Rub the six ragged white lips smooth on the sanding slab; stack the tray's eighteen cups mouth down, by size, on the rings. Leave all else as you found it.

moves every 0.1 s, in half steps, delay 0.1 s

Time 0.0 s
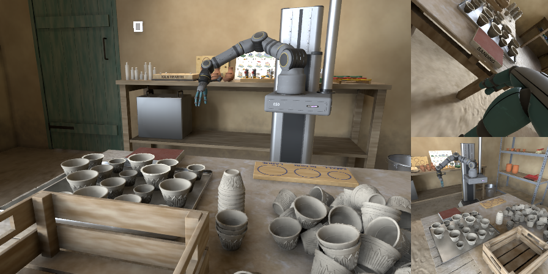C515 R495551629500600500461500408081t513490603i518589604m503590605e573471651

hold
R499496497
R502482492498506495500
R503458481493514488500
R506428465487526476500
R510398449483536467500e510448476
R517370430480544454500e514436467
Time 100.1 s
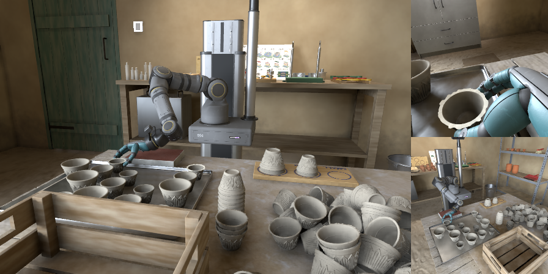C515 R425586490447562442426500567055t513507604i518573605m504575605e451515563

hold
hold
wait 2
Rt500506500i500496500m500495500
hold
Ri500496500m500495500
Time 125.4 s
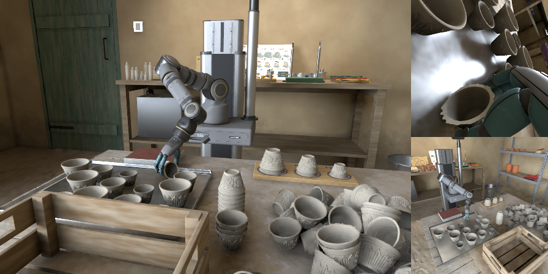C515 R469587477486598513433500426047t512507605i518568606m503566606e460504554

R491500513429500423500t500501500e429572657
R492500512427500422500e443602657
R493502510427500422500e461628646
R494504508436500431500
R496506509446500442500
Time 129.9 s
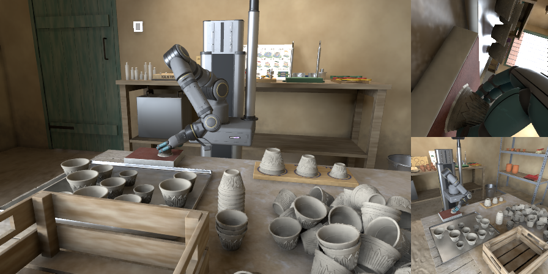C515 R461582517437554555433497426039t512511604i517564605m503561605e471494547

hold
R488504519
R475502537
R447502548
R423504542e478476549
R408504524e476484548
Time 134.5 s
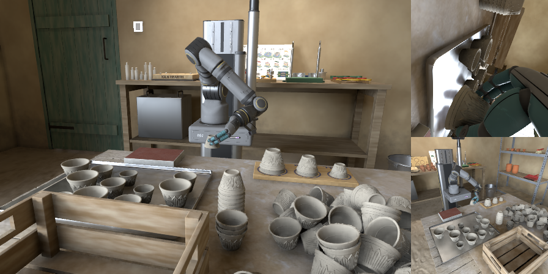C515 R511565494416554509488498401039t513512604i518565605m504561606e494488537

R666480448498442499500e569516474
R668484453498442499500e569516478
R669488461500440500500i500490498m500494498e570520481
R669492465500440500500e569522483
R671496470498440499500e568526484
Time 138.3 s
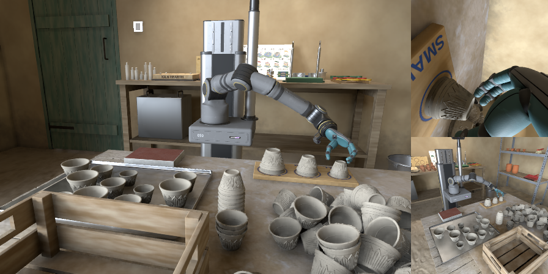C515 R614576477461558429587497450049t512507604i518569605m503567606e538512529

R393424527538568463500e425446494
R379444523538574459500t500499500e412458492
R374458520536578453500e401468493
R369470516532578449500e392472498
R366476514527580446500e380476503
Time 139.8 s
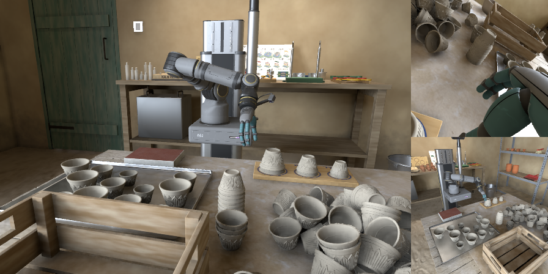C515 R537563481521597484447498415068t513499604i518579605m503580606e471501542

R360532462460572458500e433544558
R362534459458572464500e446550547
R366536456453572468500e460554532
R368538455452570472500e467562522
R373540455449568477500e479566507
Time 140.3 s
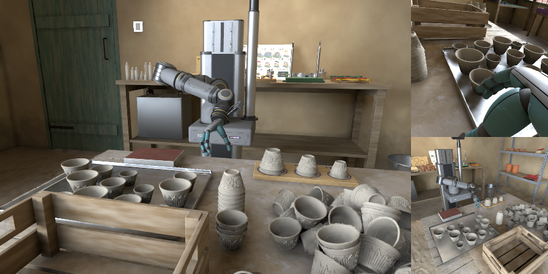C515 R510569472529579446412499452068t513499604i518579605m503580606e458510554

R378540458450566484500e487570496
R396538462456558490500
R418532471465546494500
R449522481477530497500
hold
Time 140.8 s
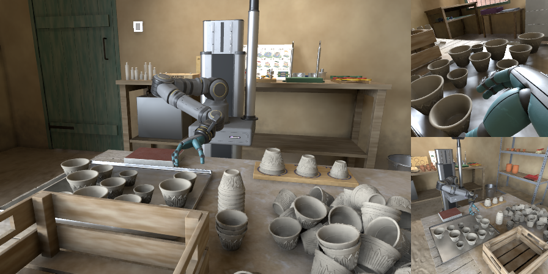C515 R488575463508556418400500490068t513499604i518579605m503580606e455522554

hold
hold
hold
R501520480
R502538463
R503552448
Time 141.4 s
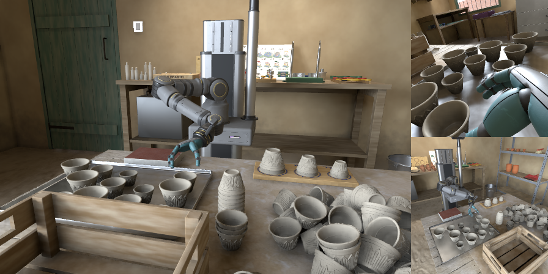C515 R486576462504553415400500495068t513499604i518579605m503580606e456525552

R504550446
R502542450
R503532457
R501520471
hold
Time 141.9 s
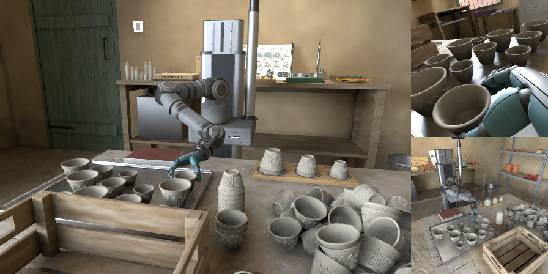C515 R486586452504553415400500495068t513499604i518579605m503580606e461531545

hold
hold
hold
Rt500505500i500493500m500496499
hold
Rt500505500i500494500m500495500
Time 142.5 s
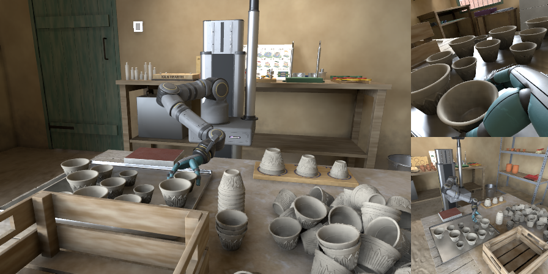C515 R486587450504553415400500495063t513501605i518576605m503578605e462531544

Rt500505500i500494500m500495500
Rt500505500i500494500m500495500
Rt500505500i500498500m500495500
Rt500499500i500500501m500495500
Rt500499500m500495500
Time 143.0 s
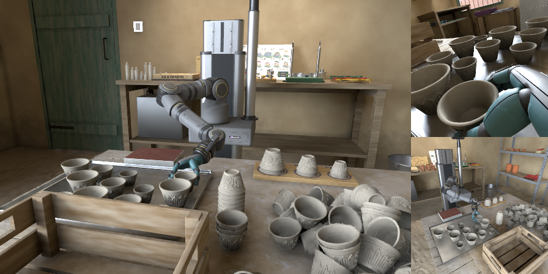C515 R486587450504553415400500495053t513506604i518571605m503570605e462531544

Ri500499500m500495500
Ri500501499m500495500
Rt500503500i500501500m500501500
Rt501509500i500497500m500499500
Rt501515499i499493500m500498499
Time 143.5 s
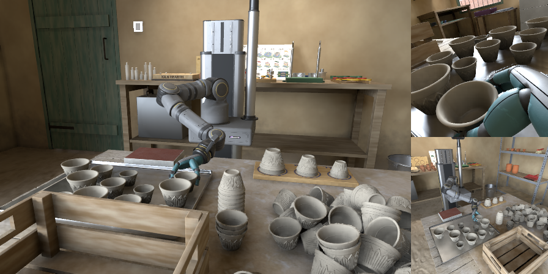C515 R486587450504553415400500495053t513504604i518572605m503567605e462531544

Rt501514500i499492500m500495499
R496488504507500499500t500514499i500490499m500492499
R488472514521500502500e487476513
R477460529544500502500t500514499
R466464546570500503500
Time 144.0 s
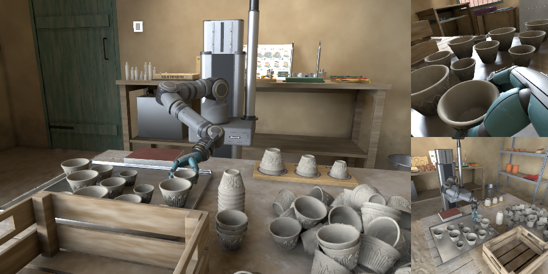C515 R485585451504558419400500495048t512507604i518570605m503566605e461530544

R458474557588500503500e492438516
R455484565600500505500e505442503
R451490567605500505500e513460491
R451494567607500504500e526470475
R454498562604500502500e533486465
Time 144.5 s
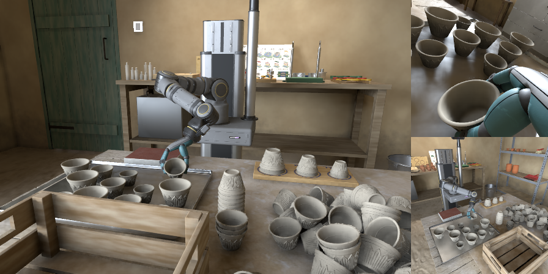C515 R476582464501594467400499495048t512507605i518569605m503566605e460519547

R459504556595500502500e537496460
R467512544575500501500
R477520533553500502500
R486522520532500503500
hold
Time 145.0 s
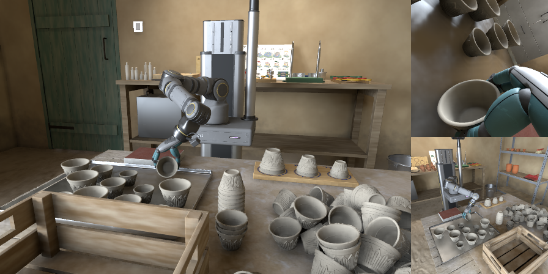C515 R469584475499598519400500495048t512507605i518569605m503566605e466518540

hold
hold
hold
Rt501511500i499494500m500495499
Rt500504500i500498500m500498500
Rt500499500i500501500m500501500
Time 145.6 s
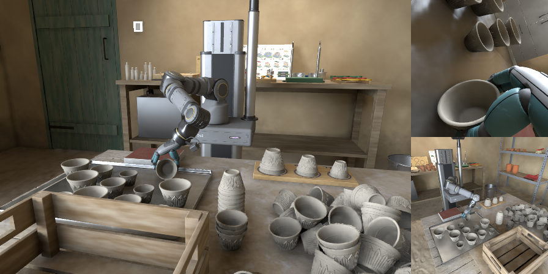C515 R468586476498597526400500495049t512507605i518570605m503566605e468519538

R499500502496500498500t500499500i500501500m500501500
R498498504481500497500t500499500i500502500m500502500
R499498506463500498500t500498500i500502500m500503500
R498496508438500499500t500495500i500505500m500507500
R499498511421500497500t500494500i500506500m500510500
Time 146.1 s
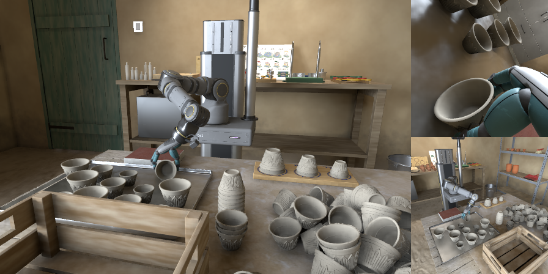C515 R468586476499599515400500495054t512504605i518573605m503569606e465518541

R501500512409500495500t500497500
R503502513402500494500
R505504513402500494500e450514593
R505506513405498493500e456534585
R506508510416498494500
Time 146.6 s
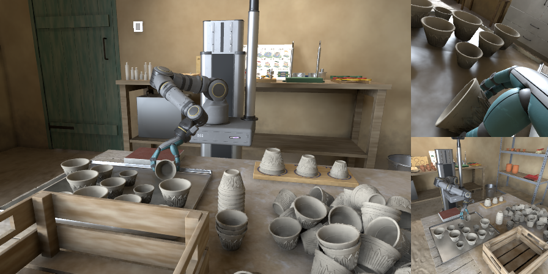C515 R468586477501589454400499496065t512500605i518578605m503578606e453515559

R505506507429498494500
R504504504453500495500
hold
R500500500491500500500
hold
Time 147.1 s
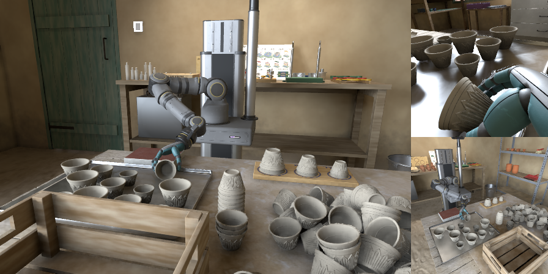C515 R469586477504565424400500495065t512500605i518578605m503578606e448522569

hold
hold
Rt500501500i500498500m500499500
Rt500505500i500495500m500496500
hold
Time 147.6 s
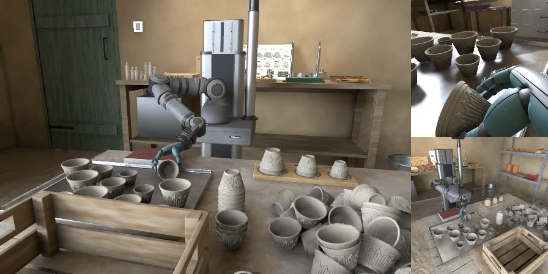C515 R469586477504564424400500495064t512501605i518577605m503578606e448522569

Rt500504500i500495500m500495500
Rt500504500i500495500m500495500
Rt500504500i500495500m500495500
Rt500501500i500499500m500495500
Rt500499500m500495500
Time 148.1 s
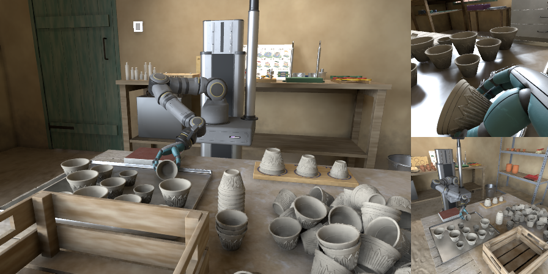C515 R469586477504564424400500495053t512506605i518571605m503570606e448522569

Rm500494500
Rm500494500
Rt501505500i500498500m500499499
Rt501511500i500494500m500499499
R503498499t501517499i500491499m500498498
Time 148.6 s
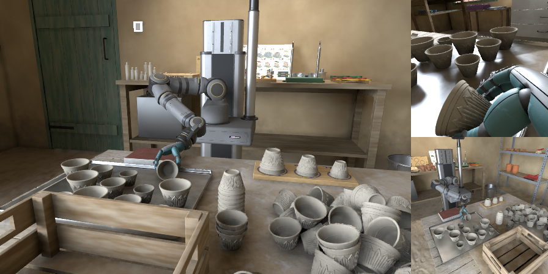C515 R469586477504564424400500495051t513505604i518570605m503566606e448522569

R513480500506494501500t500515499m500496499
R532458498514488503500t500515499i499490499m501494499
R562434497528472507500t501514499e511438496
R593420497541456511500e521420488
R618416496550442516500m500494499e530412479
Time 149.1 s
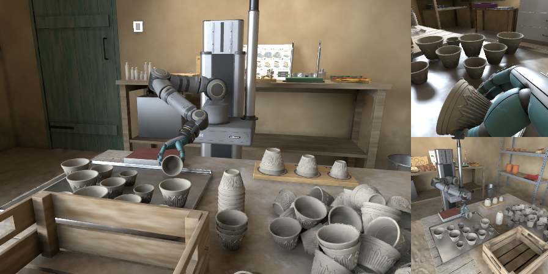C515 R475580477509571430401499486048t512507605i518569605m504566605e449518568

R631416496555434520500e543408468
R639422495556430527500e550420453
R643428495553428533500e561430441
R647434497550428538500e568444429
R647440497548428544500e579452421
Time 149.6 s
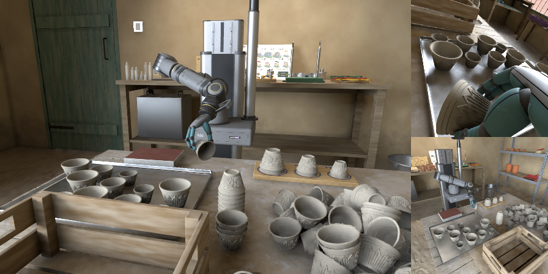C515 R501565477517593468418495443048t512507605i517569605m503566605e457501561

R648448497543428548500e589460415
R650456498537426552500e601468414
R652466499531426555500e612474417
R653474502527426558500e621482422
R652482504519426561500e630490430
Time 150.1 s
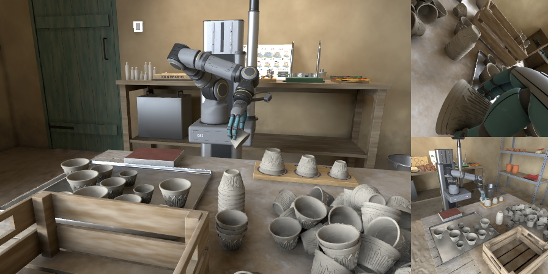C515 R531556478490599497458493410048t513507605i517569605m503566605e475493545

R654488505514424563500e635498439
R653498506505424563500e637506449
R652506508499424564500e638512461
R649514509493424564500e635520471
R649520511487424563500e631526482
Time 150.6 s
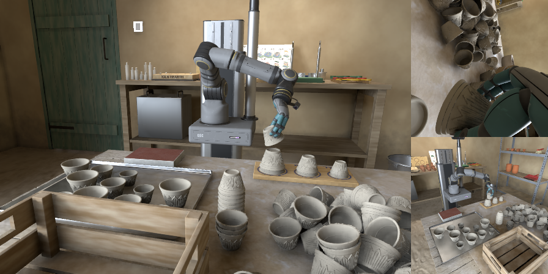C515 R560555478451586488512493401048t513507605i517569605m503566605e502492532

R643530513482426558500e622530491
R634540513478430554500e613534498
R610550512479442543500e592540499
R581558509480456531500
R547548505488472516500
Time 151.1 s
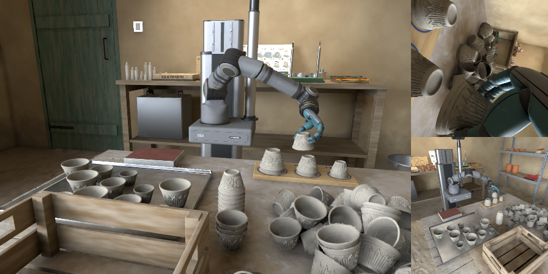C515 R584560479436562455555496416048t513507605i517569605m503566605e527499530

hold
Rt499515498i500491499m500495499
R502502501500498500500
hold
hold
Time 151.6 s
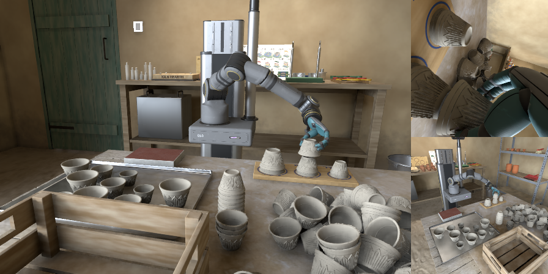C515 R590566480438554444565496424048t512507604i518569605m503566605e532502530

R498520499
R498540499
R498554499503500499500
R500554500
R498544499
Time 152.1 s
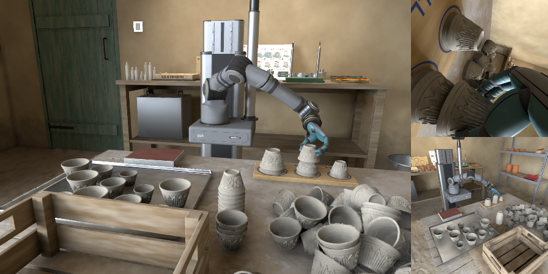C515 R590572480438555444565496424048t511507604i518569605m503566605e533505529

R497534501t501515499
R499520502
hold
hold
R498500499
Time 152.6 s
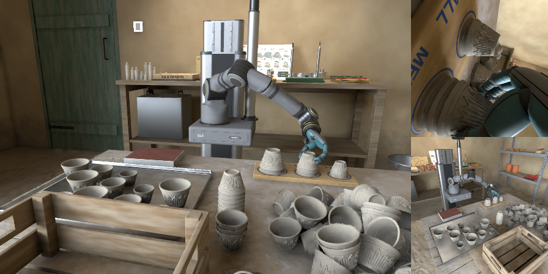C515 R590578480438555444565496424048t511507604i518569605m503566605e535508529

hold
R498500499
Rt501507500i500496500m500497500
R498498499t500501500i500500501m500499500
Rt500499500i500501500m500501500
R498496499t500499500i500501500m500502500
R497482501500502500500t500498500i500502500m500503500
R496460503501506498500t500498500i500503500m500503500e488484501
R478430500506516492500t501493500i500508500m500511500
R448406492512532481500t501495500
R415396483516546472500t501497500m501508500
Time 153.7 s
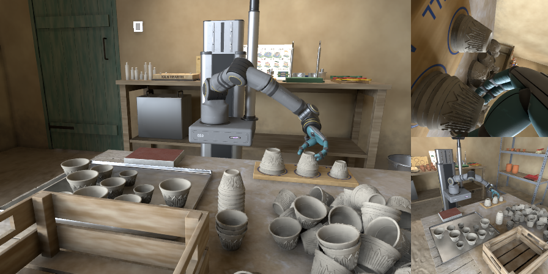C515 R590573480437556447563496422058t511502604i518574606m503572606e533506529

R387400471518558464500e406444505
R370414465519564458500i500501500e396454507
R357428461516568454500e390462510
R351438458510570453500e391468518
R347446458505570453500t501500501e393474523
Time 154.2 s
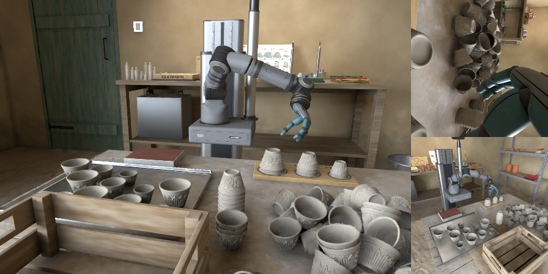C515 R569555475439576478528496404068t512499604i518579605m504579606e515495530

R345454457502570452500e395480528
R343460461497570452500t501500500e396486534
R341468464493570452500e398490539
R341474470487570454500e402494545
R341482475483572454500e405496549
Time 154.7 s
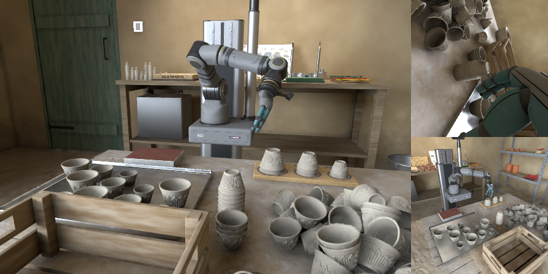C515 R539547468464593504479496402068t513499605i518579605m504579606e493491535

R342490482477572455500e408500555
R342498487472572457500e413502560
R343506494468572460500e419506565
R344514499465572463500e425508566
R346522504460572467500e431512567
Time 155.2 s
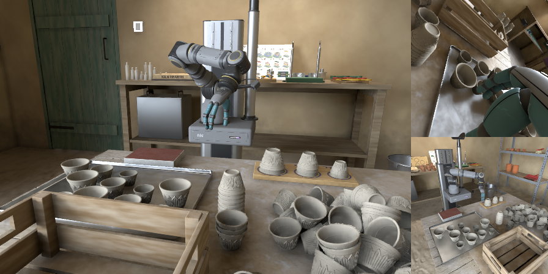C515 R508545464497600498433496426068t513499604i518579605m504579606e475491546

R348530510459572471500e439514566
R352538516454572475500e445516562
R353546521453572481500e451518558
R358554526452570485500e457522550
R361560529449570490500e464528540
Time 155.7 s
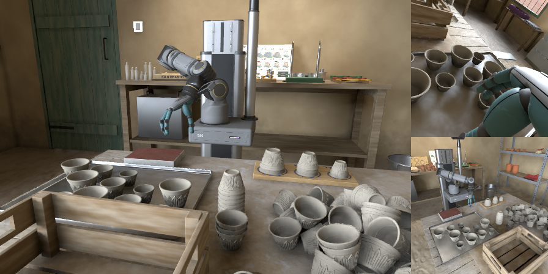C515 R478551465509594467405498468068t513499604i518579605m504579606e462494559

R364566531449570495500e468534529
R366568532449570499500e471544514
R369568531449570504500e472554502
R370568529451568509500e476562490
R375568528453566515500e482568478
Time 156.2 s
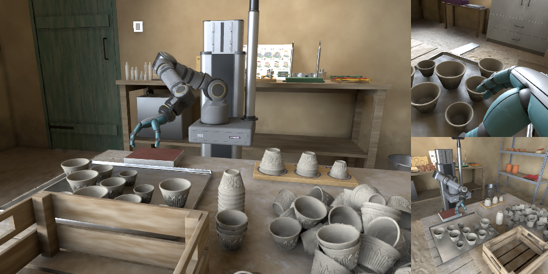C515 R450563469488577437401499517068t513499604i518579605m504579606e456501565

R389564526459560515500e487568471
R407556521467550517500e493564470
R435542515478536514500
hold
R485510504
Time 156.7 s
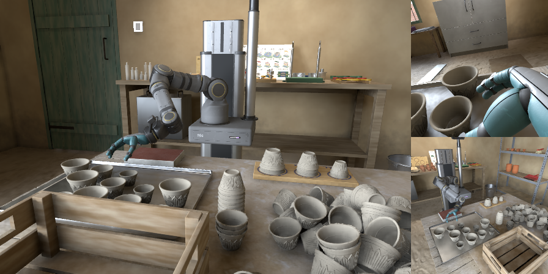C515 R427575474456555430415500553068t513499604i518579605m504579606e453514560

hold
hold
R500500500
R499504497
R490520484
R481538471498500499500
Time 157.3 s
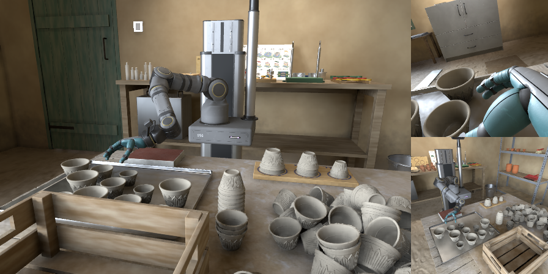C515 R425576474452553430417500557068t513499604i518579605m504579606e453516559

R473550460
R470550456
R471542459
R476532463
R485520477
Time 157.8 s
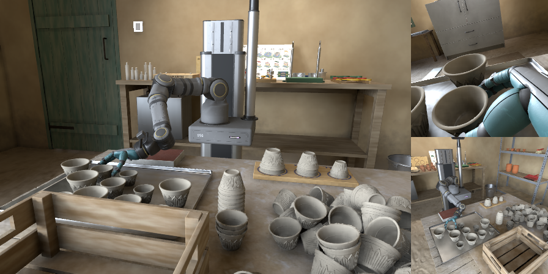C515 R420585466452553430418500557068t513499604i518579605m504579606e455523553

R493510488
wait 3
Rt500503500i500498500m500498500
Rt500506500i500496500m500496500
Ri500496500
Rt500505500i500496500m500496500
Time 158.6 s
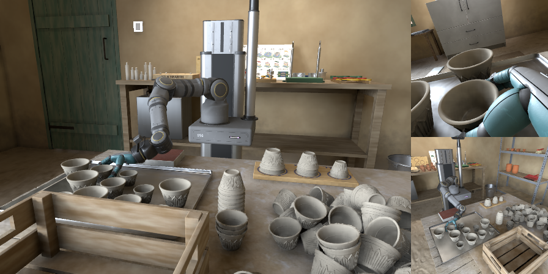C515 R419587464452553430417500557064t513501604i518578605m504578606e456526550

Rt500505500i500496500m500495500
Rt500505500i500496500
Rt500505500i500495500m500495500
Rt500499500i500501500m500495500
Rt500499500i500501500m500495500
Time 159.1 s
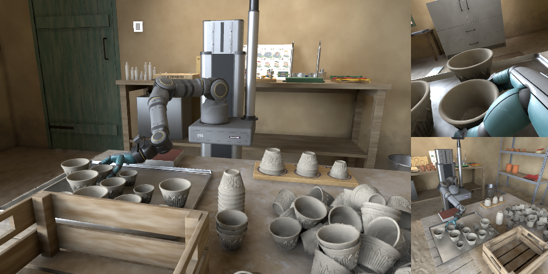C515 R419587464452553430417500557052t513507604i518573605m504571606e456526550

Rt500501500i500499500m500499499
Rt500508500i500495500m500499499
Rt501514499i500492500m500498499
R500494500t501516499i500491500m500496500
R505466503504498497500t501514499
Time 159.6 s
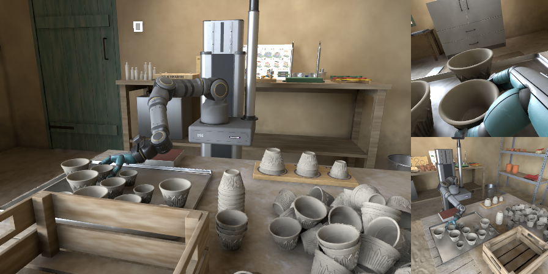C515 R419587464452553430417500557050t513508604i518572605m504569605e456526550

R516436503510494494500t501514498i500490499m500494499e491454522
R542414510529484483500t501514499e489428535
R570414517549472473500e493416541
R597434521566462466500e502420532
R613462524579456463500e511436514
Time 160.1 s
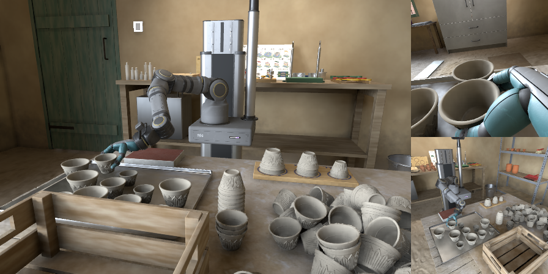C515 R424577465461564434414500551049t513509604i518571605m504569605e455516555

R623488523586452466500e519460489
R625508522591452469500e528478467
R626524520592452476500e536498444
R626538520592454481500e544516428
R615546519585458486500
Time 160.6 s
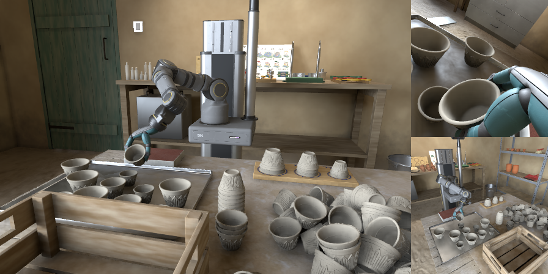C515 R448575471493597475402499522049t513509605i518571605m504569605e459508553

R601550516573462492500
R574548512555472496500
R552542508537480498500
R527530504521490499500
hold
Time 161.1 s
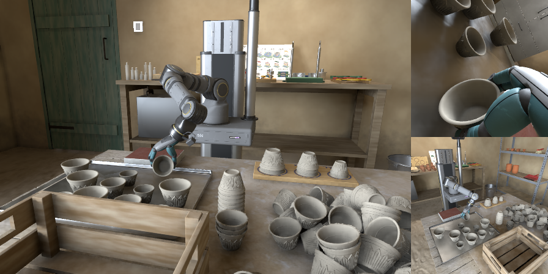C515 R467584476499598522400500497049t513509605i518571605m504569605e468514539

hold
hold
hold
Rt501511499i499494500m500496500
Rt500504500i500498500m500499500
Rt500499500i500501500m500501500
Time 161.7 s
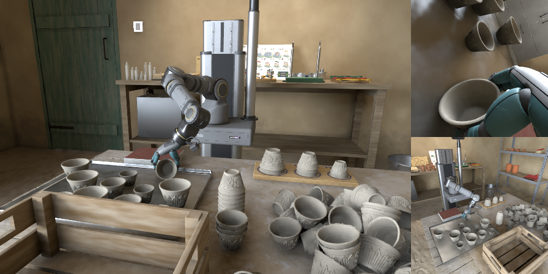C515 R469586476499597526400500495049t513508605i518571605m504569605e469515538

R500498500496500500500t500499500i500501500m500501500
R501498503480500499500t500498500i500502500m500502500
R499496506462500499500t500498500i500502500m500503500
R497496510438500499500t500495500i500505500m500507500
R496498512421500497500t500494500i500505500m500507500e437472587
